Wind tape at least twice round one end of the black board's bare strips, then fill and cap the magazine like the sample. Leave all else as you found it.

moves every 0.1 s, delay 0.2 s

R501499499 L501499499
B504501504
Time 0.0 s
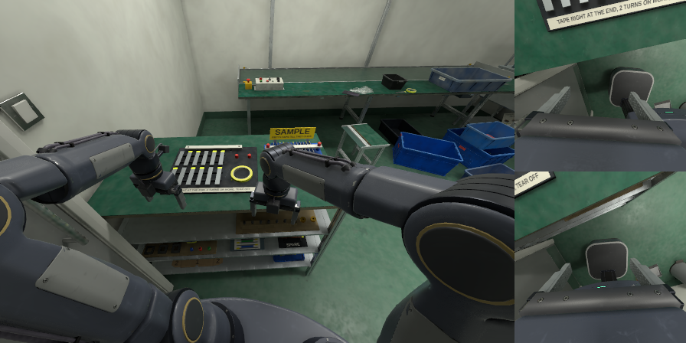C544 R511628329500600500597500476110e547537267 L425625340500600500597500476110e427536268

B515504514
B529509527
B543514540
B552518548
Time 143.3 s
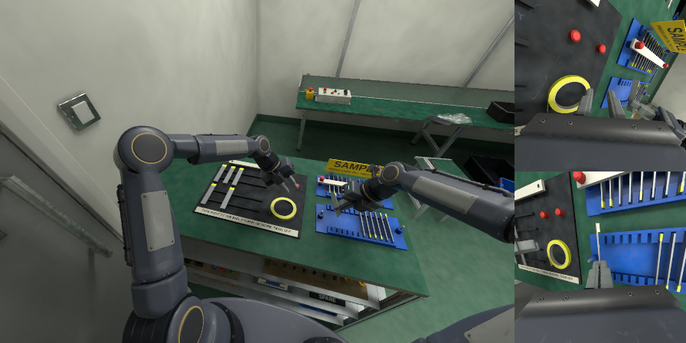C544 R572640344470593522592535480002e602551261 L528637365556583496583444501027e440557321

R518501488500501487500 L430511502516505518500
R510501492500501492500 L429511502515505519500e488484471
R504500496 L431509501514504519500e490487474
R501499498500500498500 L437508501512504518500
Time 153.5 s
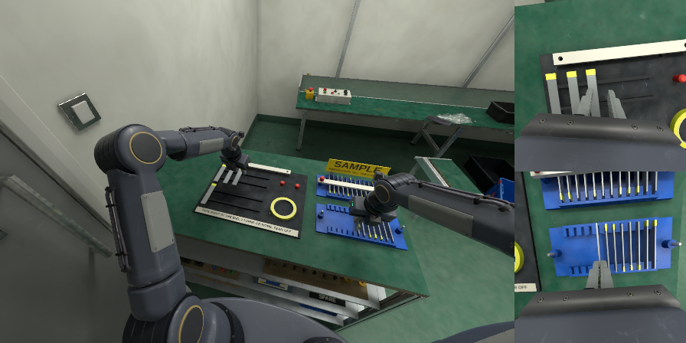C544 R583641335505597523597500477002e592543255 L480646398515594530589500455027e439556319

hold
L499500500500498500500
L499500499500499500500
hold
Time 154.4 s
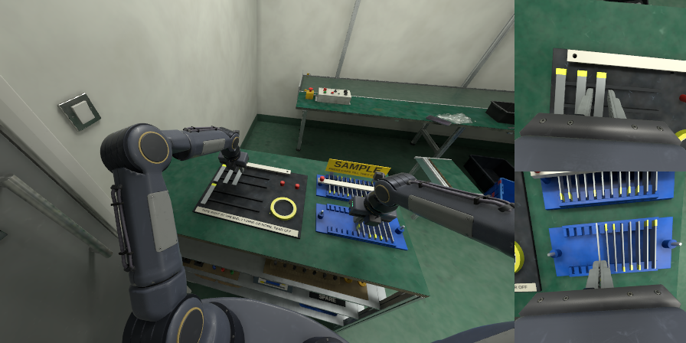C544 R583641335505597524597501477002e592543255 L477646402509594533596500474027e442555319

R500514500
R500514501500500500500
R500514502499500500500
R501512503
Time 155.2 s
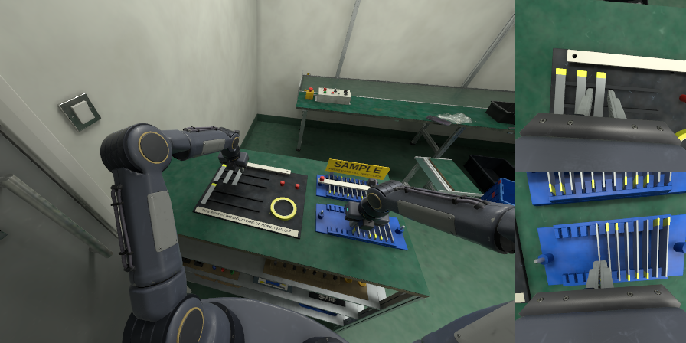C544 R583651337506597522597500477002e594546262 L477646401509594533596500474027e442555319

R500506499507500498500 L499517499
R499505499506500498510 L499515499500500500473
R499503498504500499507 L500509499
hold
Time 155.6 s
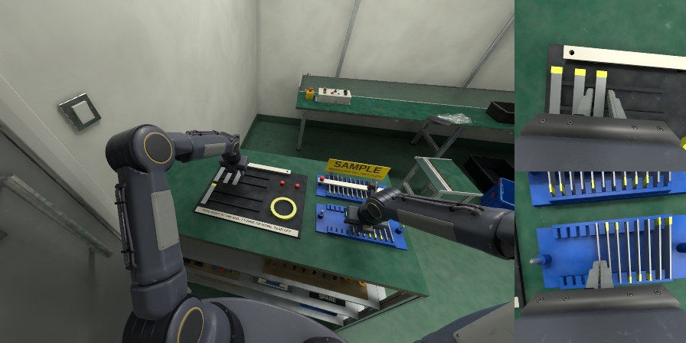C544 R583653337508595530597500477002e593545262 L477652401509594533596500474027e442557321

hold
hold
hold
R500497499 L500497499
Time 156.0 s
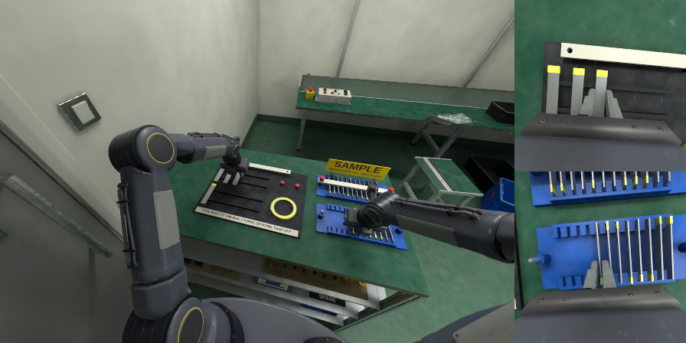C544 R583654336508594532597500477008e592545261 L477654401509594533596500474019e442558322

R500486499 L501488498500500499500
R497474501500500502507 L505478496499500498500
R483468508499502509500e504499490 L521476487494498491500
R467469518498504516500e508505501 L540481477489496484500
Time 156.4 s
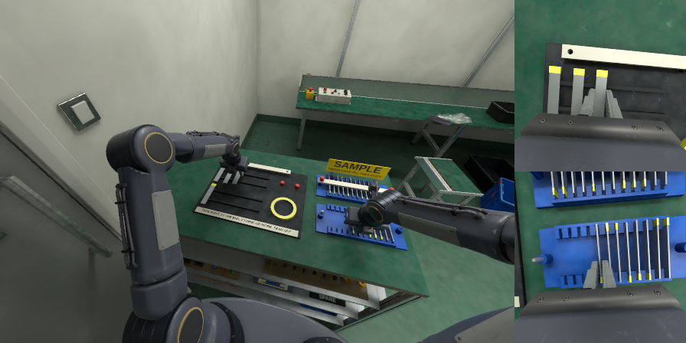C544 R583652336508594532597500477008e592544260 L477652401509594533596500474019e442557321

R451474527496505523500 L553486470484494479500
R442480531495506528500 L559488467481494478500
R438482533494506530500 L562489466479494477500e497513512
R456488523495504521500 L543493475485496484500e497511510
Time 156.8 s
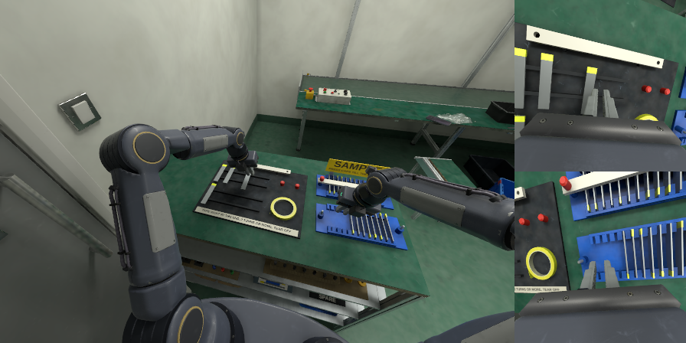C544 R568639345486595528593523471015e594545260 L494643392529594518595474482002e440556319

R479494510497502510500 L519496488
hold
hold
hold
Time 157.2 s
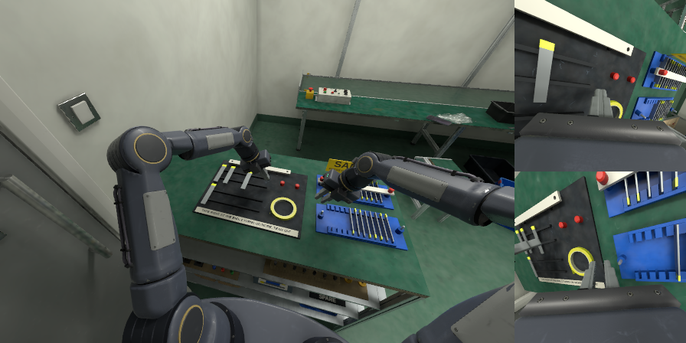C544 R553635352464590524583542465015e597551269 L509641384545589504589455493000e440559322

hold
L488502505506502506527
R499499499 L475505512513504512500
L463508519518506519500
L457510523520508523500
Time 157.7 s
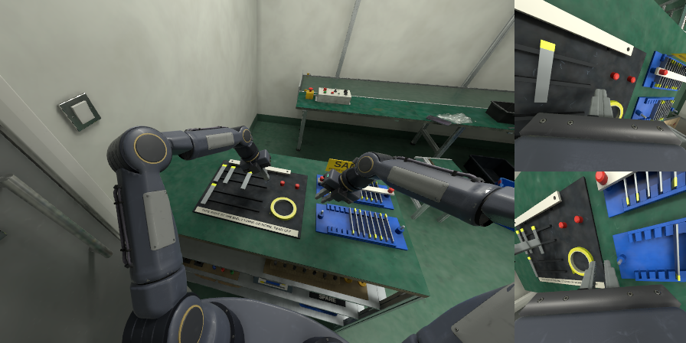C544 R554635353464590524583543464015e597551269 L507641385543590506590458491000e440558322

L464507520517507521500
L474505513512504515500
L485503507507502509500
L491501503504501506500
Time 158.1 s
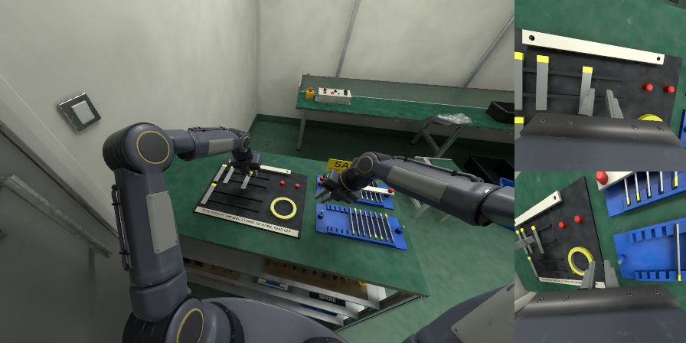C544 R553635353464590524583543464015e597551269 L492645393519595527596488474027e443554318

L496500501
L497500500
hold
hold
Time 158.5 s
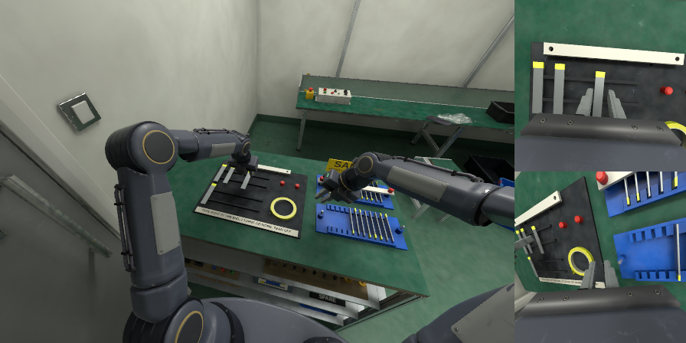C544 R553635353464590524583543464015e597551269 L488646395510594533596500472027e446553317

hold
L500507500
L499515500500501501500
L498519500
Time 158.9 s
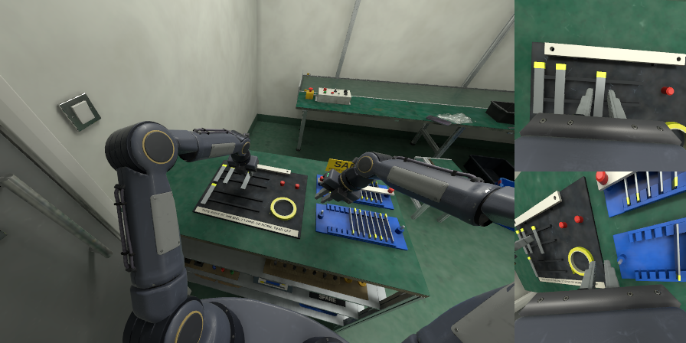C544 R553635353464590524583543464015e597551269 L487646396510594533596500472027e446553317

L499516499500500500473
L499509499
hold
hold
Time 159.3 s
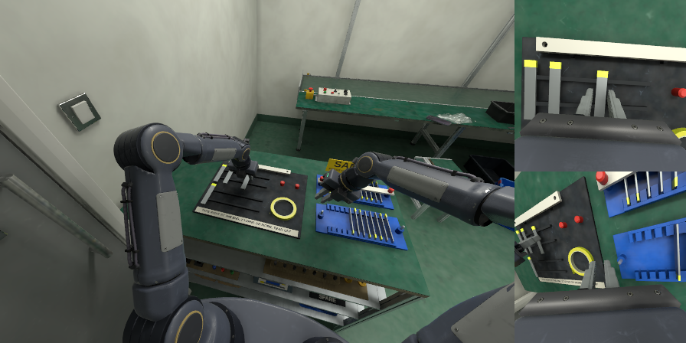C544 R553635353464590524583543464015e597551269 L487653396510594532596500472027e447555320

hold
hold
L500497499
R496498502499501503500 L501489499
R490495505498501506500 L505480497499500498500
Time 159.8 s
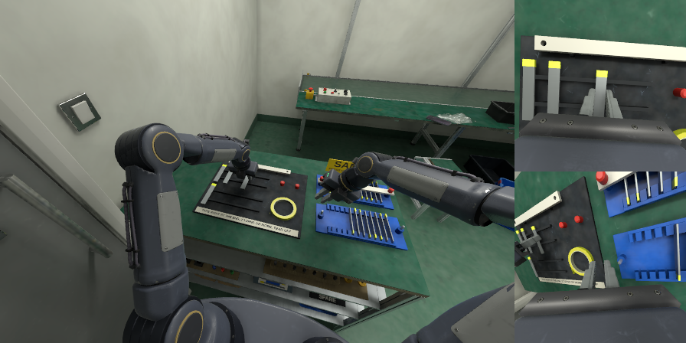C544 R553635353464590524583543464015e597551269 L487654396510594533596500472019e447556320

R483493508497502510500 L519477489494498491500
R478491511496502513500 L535479479489495484500
R476491513495503515500 L548484472484493479500
R476490513494503515500 L556487468481493477500
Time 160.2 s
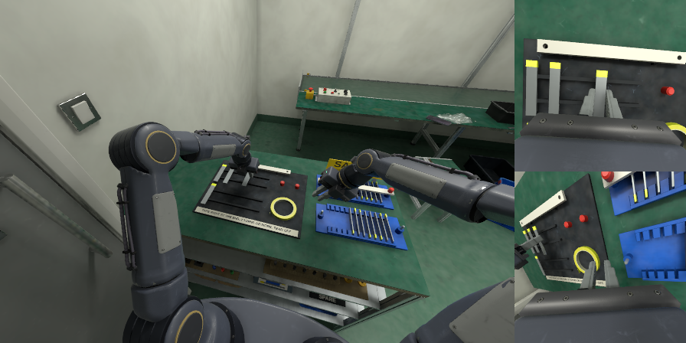C544 R551634354460589523580546463015e598553272 L488649395512594531596498472019e445554318

R480491510495502512500 L559489466478493477500
R485493508497501509500 L557488467477494478500
R489495505498501507500 L552488469478494480500e498519517
R492497503498501505500 L545489473480495483500
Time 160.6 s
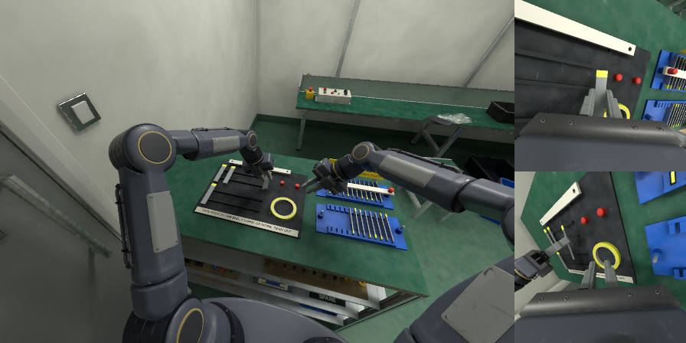C544 R540630360442580518567559455015e600559279 L512642382541591509591460488019e444556321

R495498501 L533492480485497488500
R497498501499500502500 L521495487490499492500
R498498500 L512496492494499495500
R499499500 L506498496497499498500
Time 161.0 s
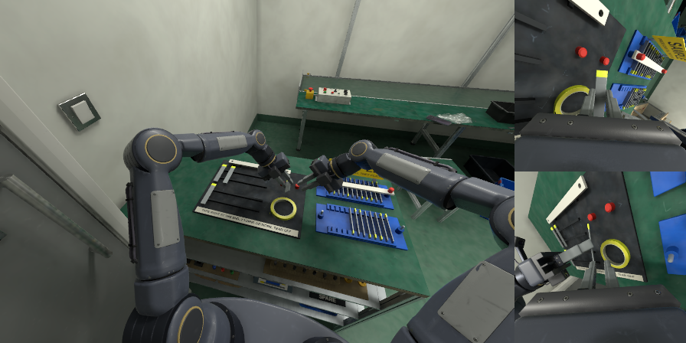C544 R537628362436576516562562452015e600561281 L530638372561579488580440508019e443563326

R498499499 L503498497499499499500
hold
R499499499
hold
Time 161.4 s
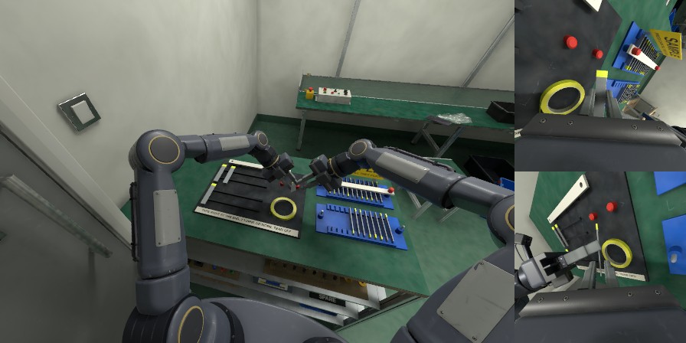C544 R536628362435575516561563452015e600562282 L534637370564575485577437513019e444564327

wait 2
R495505500500500501500 L500499499
R491510501501500501500
R489512501
R490510501501499500485
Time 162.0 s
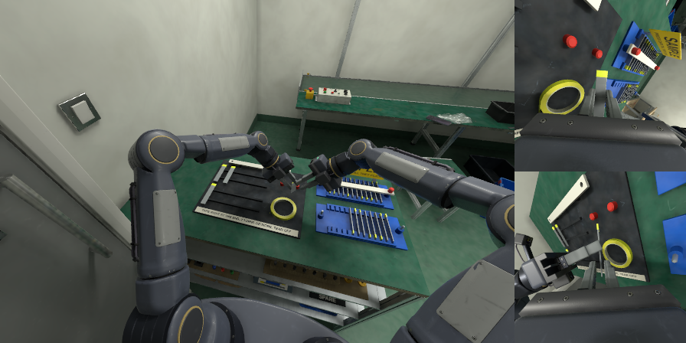C544 R536629363435575516561563452015e600562283 L534637370565575485576437513019e444564327

R493506500
hold
hold
hold
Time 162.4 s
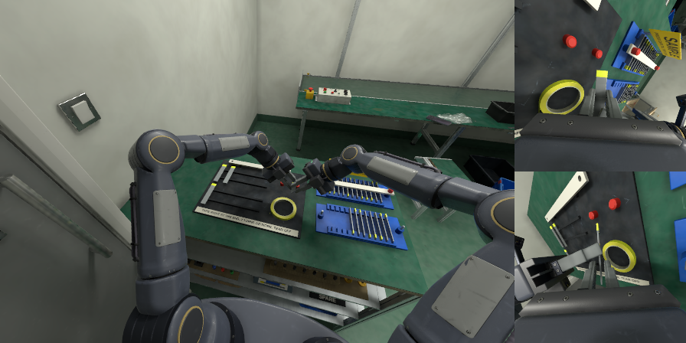C544 R532633363435574516561564453015e599564285 L534637370565575485576437513019e444564327

hold
L500500499499501500510
L500500499499501500508
hold
